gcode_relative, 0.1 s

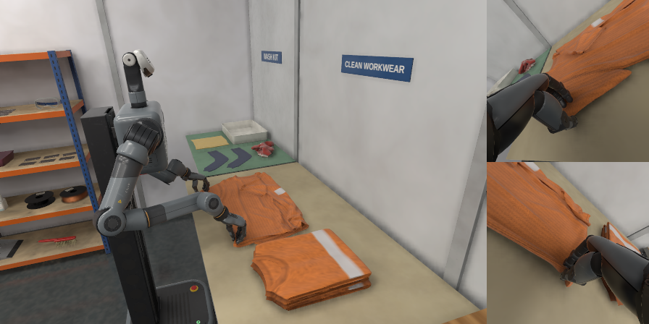R 357 -254 30, -4 0 -100, 100 4 -4, 0, tips 17 38 125, 24 53 125, 6 51 127, -13 47 121. L 272 232 19, 11 3 -99, -93 -35 -11, 28, tips 17 -24 123, 26 -70 124, 6 -68 125, -15 -70 121. Base. Camera 181 -1274 791, 20 90 -38, 97 -24 -6

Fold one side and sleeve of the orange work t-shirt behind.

T2 G91 G1 X0.8 Y0.5 Z0.5 A0.0 B0.0 C0.0 S19.9
T2 M100 (thumb) 0.0 -1.6 0.0
T2 M100 (index) -0.1 1.5 0.0
T2 M100 (middle) 0.0 2.0 -0.5
T2 M100 (ring) 0.1 1.5 0.0
